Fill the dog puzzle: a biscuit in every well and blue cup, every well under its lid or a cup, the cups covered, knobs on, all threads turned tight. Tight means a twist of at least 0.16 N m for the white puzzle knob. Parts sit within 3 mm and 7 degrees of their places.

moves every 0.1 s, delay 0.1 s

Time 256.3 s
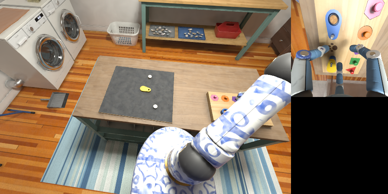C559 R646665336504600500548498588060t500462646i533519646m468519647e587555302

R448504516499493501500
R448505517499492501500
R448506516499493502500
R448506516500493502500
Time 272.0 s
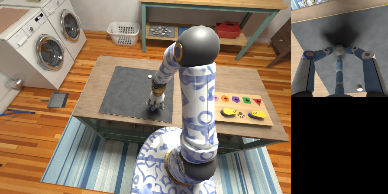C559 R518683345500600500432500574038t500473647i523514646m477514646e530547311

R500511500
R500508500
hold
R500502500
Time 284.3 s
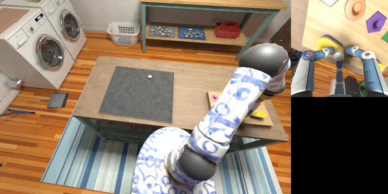C559 R639672330500600500600500496038t500473646i523514646m477514646e578559312

R501500500500447500500e506494488
R500501500500447500500
R500501500500447500500
R500501500500447499500
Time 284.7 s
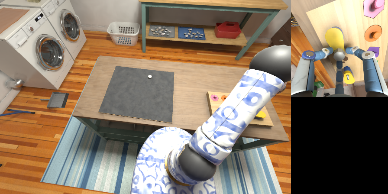C559 R639672330499600500565501576038t500473646i523514646m477514646e584556306

R500501500500447500500
R500501500500447500500
R500500500501447500500
R500500500501447500500
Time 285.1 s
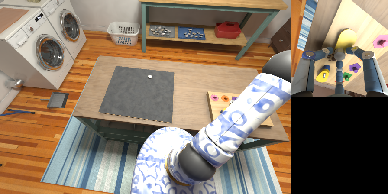C559 R639672330500600499500501600038t500473646i523514646m477514646e587555301

R500501499500447499500
R500502500500447499500
R500501500500447500500
R500501500500447500500
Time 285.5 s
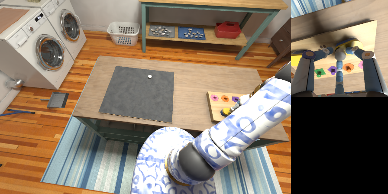C559 R640672330500600500428500569038t500473646i523514646m477514646e591554295

R500501500500447499500
R500501500500447499500
R500501500500447500500e506500488
R500501499500447500500
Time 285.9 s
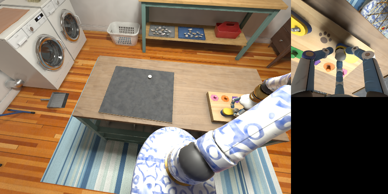C559 R640672330500600500400500496038t500473646i523514646m477514646e596555289

R499501500500450500500e514503478
R500501500500469500500
R501501500501490500500
hold
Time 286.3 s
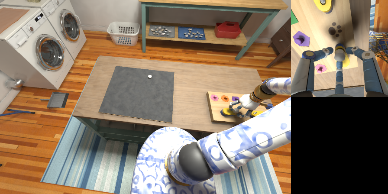C559 R640672330500600500425500434038t500473646i523514646m477514646e600557283

hold
R500501499t500501500i499499500m502499500
Rt500503500i497498500m504498500
Rm504498500
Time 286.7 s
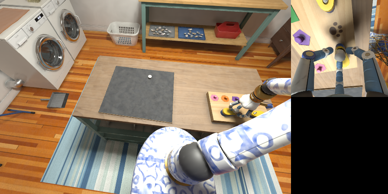C559 R640672330500600500425500434037t500473646i523514646m477513646e600557282

Rt500503500i497498500m504498500
Rt500503500i497498500m504497500
Rt500503501i497498501m499500500
Rt500503501i497498501m499500500
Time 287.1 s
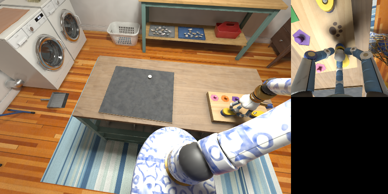C559 R639672330500600500425500434029t500477646i519511646m481511647e601557282

Rt500504500i496498500
Rt500505500i499499500
Rt500502499i496498498m504498498
Rt500507497i489494495m511494496
Rt500512494i483490491m517490492
R500501500500503500500t500511495i485491492m515492493
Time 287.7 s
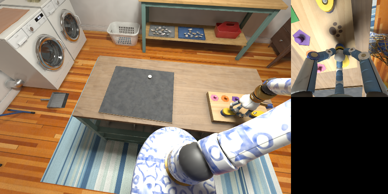C559 R640672330500600500425500434025t500481647i517510647m481511646e600557282

R500501500500522500500e500499498
R500501500500542500500
R500501500500552500500t500511495i483492492m514491493
R500501501500554500500t500513494i481491490m516489491
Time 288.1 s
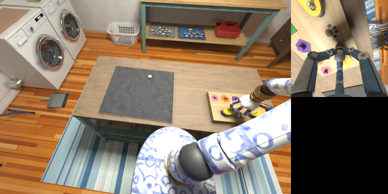C559 R639672330500600500408500461023t500481646i517508647m482512646e600556283

R500501501500554501500t500514493i479491488m517487490
R500501501500553501500t500515492i477491487m517486489
R500501501500553500500t500514493
R501500502500553500500
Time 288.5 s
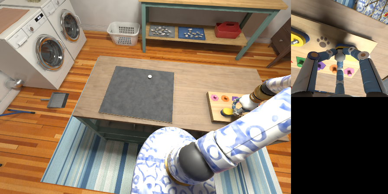C559 R639672330500600500413500549022t500482646i517508646m483512646e595555290

R501500502500553501500
R501501502500554500500i477493488m516486490
R502500502500554500500
R502500502500554500500
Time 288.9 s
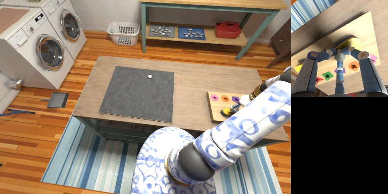C559 R639672330499600500476500597022t500482646i517507646m483511646e591555296

R502501501500553500500
R502501501500553500500i476494487
R503500501500553500500
R503500501500554500500
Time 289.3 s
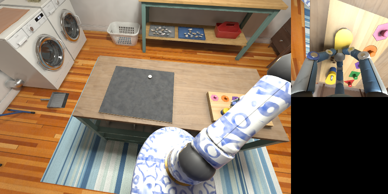C559 R639672330499600500553501585022t500481646i517507646m483511646e587555302

R503501500500554500500
R503501500500554500500
R503500500500554500500
R502501499500553500500
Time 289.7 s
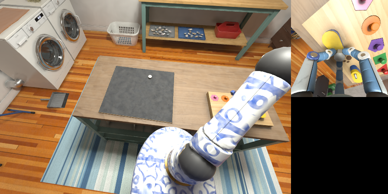C559 R639672330499600500598501520022t500481646i516507646m482510646e583557307

R502501499500553500500t501516492i477495488m516487490
R502501499500554500500
R502501499499554500500
R501501498499553500500
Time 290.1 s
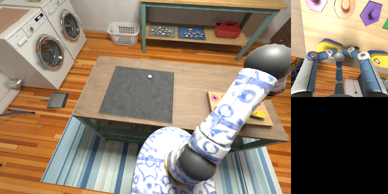C559 R639672331499600501588501452022t500481646i515508646m481509646e579559311

R500501498500553500500
R500501498500554500500
R500501498499554500500i480493489m519488490
R500501499499553500500
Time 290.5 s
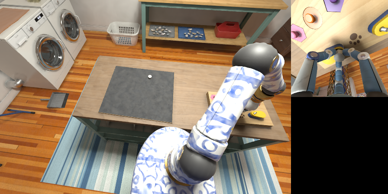C559 R640672330499600501526501403023t500481646i514509646m480509646e575562317

R499501499500553500500
R499501499500553500500e488511514
R499501500500554501500i480492489m520489489
R499501500500549501500e489514514
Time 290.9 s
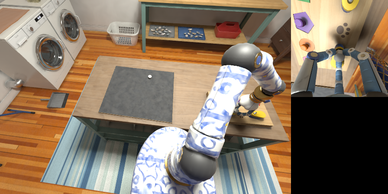C559 R640672330500600500448500415023t500481646i514509646m480509646e571567323

R499501500500530500500
R499501501499511500500
hold
hold
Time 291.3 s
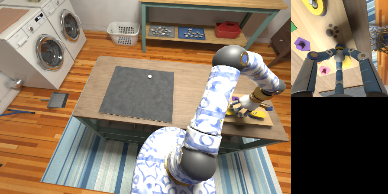C559 R640672330500600500414500448022t500482646i515509646m481510646e568571327

Rt500511495i484494492m515490493
Rt500504499i494498498m505497498
Rt500499500i501500500m499500500
Rt500499500i501501500m499501500
Rt500499500m498501500
Rt500498500i501501500m498501500
Rt500495499i504503499m496502500
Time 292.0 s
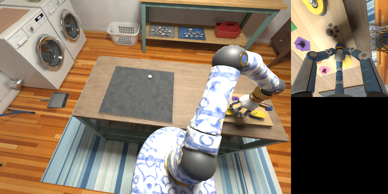C559 R639672330500600500415500448028t500479646i518510647m479512646e568571327

Rt500494500i506504499m498502500
Rt500496500m499501500
Ri503502500
R500501500500497500500
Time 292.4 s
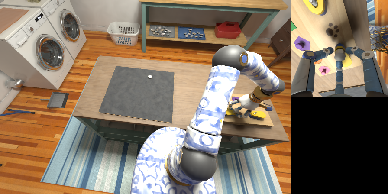C559 R639672330500600500415500448038t500473646i524514646m477513646e568571327

R500501500500478500500
R500501500501457500500
R501500499501448499500
R501500500500447499500
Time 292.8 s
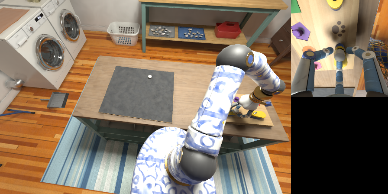C559 R640672330500600500452500412038t500473646i524514646m477513646e570567324

R500501500500446499500
R500501500500446500500
R500500500500447500500
R500500500500447500500
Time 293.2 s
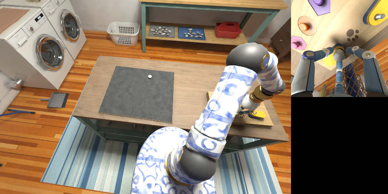C559 R640672330500600500522500402038t500473646i524514646m477513646e573564320

R500501500500447500500e507491488
R500501500501447500500
R500501500501447500500
R500500500500447499500
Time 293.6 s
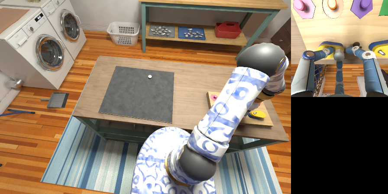C559 R640672330499600500585501448038t500473646i524514646m477513646e577560314

R500501500500447499500
R500501500500447500500
R500501500500447500500
R501500500500447500500
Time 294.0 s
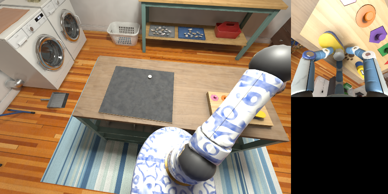C559 R639672330500600500597500526038t500473646i524514646m477513646e582557308

R500501500500447500500
R500501500500447500500
R500501500500447500500
R500501500500447500500
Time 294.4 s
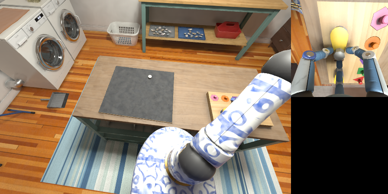C559 R639672330499600500549501587038t500473646i524514646m477513646e586555302

R500501500500447500500
R500501500500448499500
R500501500500447499500
R500501500500447500500
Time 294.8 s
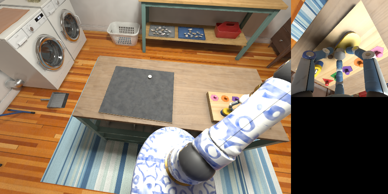C559 R640672330500600499471501596038t500473646i524514646m477513646e590555297

R500501499500447500500
R500501499500447500500
R500501500500446500500e506499488
R500501500500447500500
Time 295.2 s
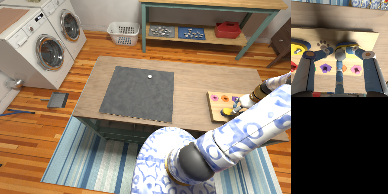C559 R640672330500600500411500545038t500473646i524514646m477513646e595555291

R499501500500447500500
R500501500501447499500
R500501500501447499500
R500501500500450500500e512504481
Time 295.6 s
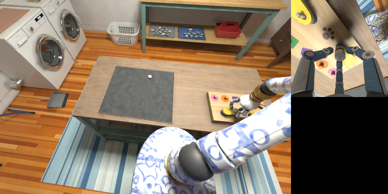C559 R640672330500600500410500457038t500473646i524514646m477513646e599556284

R500501500500469500500
hold
R499501500500499500500
hold
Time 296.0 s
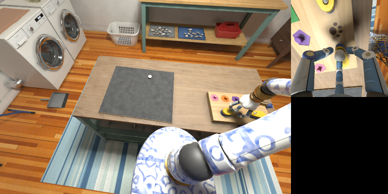C559 R640672330500600500425500434038t500473646i524514646m477513646e602557281

R500501500t500502500i499499500m502499500
Rt500504500i497498500m504498500
Rm504498500
Rt500504500i497498500m504498500
Rt500504501i497498501m501500500
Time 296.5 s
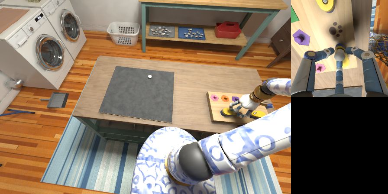C559 R639672330500600500425500434032t500477646i521512646m479512647e602557281

Rt500504501i497498501m500501500
Rt500505500i496498500
Rt500501500i495497500
Rt500502499i499499499m501499499
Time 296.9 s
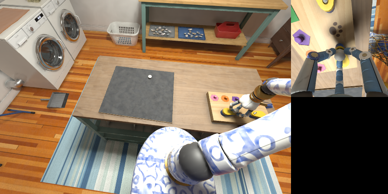C559 R640672330500600500425500434027t500481647i518510647m479512647e602557281

Rt500508497i492495496m509494496
Rt500513494i486492492m515491493
Rt500513494i485491492m515491493
R500501500500504500500
R500501500500522500500m514493493
R500501499500542500500
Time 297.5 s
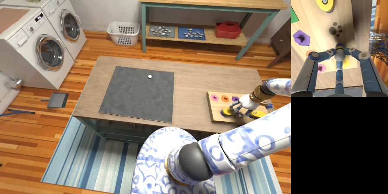C559 R639672330500600500421500439023t500482646i517510646m481511646e601557282

R500501500500552500500t500513494i484491492m514491493
R500501500500553501500t500514493i482490490m516490492
R500501500500553501500t500516492i480489488m518489490
R500501500500554500500i479489488m518488490
